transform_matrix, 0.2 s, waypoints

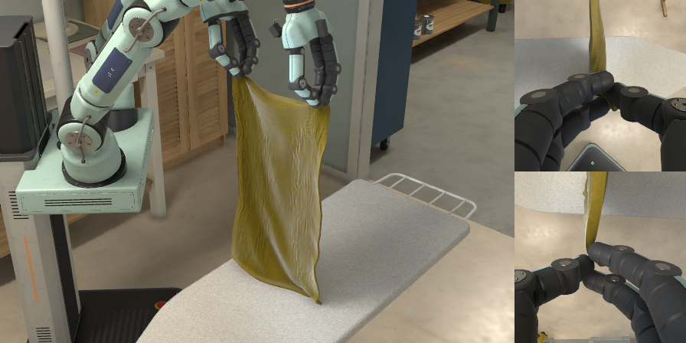R 609 -568 1373, 24 -15 -96, 70 71 6, 0, tips 0 -18 173, 15 -3 175, -15 -8 173. L 458 -415 1375, 30 -48 -83, -73 -68 13, 0, tips 0 17 175, 15 5 175, -15 -1 176. Camera 419 -1880 1950, 4 87 -49, 100 -5 0
right matrix: -0.672 0.701 0.238 0.609 0.686 0.711 -0.154 -0.568 -0.278 0.060 -0.959 1.373; gripper: 0.000; thumb: 0.000 -0.018 0.173; index: 0.015 -0.003 0.175; middle: -0.015 -0.008 0.173
left matrix: 0.619 -0.725 0.302 0.458 -0.560 -0.677 -0.478 -0.415 0.551 0.126 -0.825 1.375; gripper: 0.000; thumb: 0.000 0.017 0.175; index: 0.015 0.005 0.175; middle: -0.015 -0.001 0.176

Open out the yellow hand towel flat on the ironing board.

right matrix: -0.672 0.700 0.240 0.608 0.686 0.711 -0.154 -0.567 -0.279 0.061 -0.958 1.377; thumb: 0.000 0.001 0.164; index: 0.015 -0.019 0.165; middle: -0.015 -0.018 0.166
left matrix: 0.619 -0.725 0.302 0.457 -0.558 -0.676 -0.481 -0.414 0.553 0.130 -0.823 1.381; thumb: 0.000 0.008 0.171; index: 0.015 0.008 0.173; middle: -0.015 0.007 0.173
